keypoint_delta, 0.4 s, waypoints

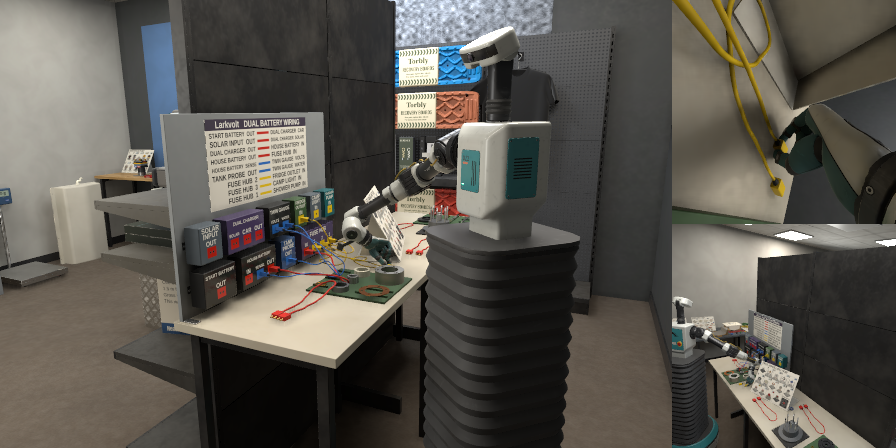R 197 589 1896, 55 78 -29, 47 0 88, 3, tips 16 34 123, 16 60 124, 6 43 64, -10 41 57, -21 40 52. Base. Camera 1453, 0 21 98, 100 2 0

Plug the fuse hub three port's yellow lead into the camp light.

R501494500502500503497500495t501509497i501491497m500501499r499501499l500501499 B500500500
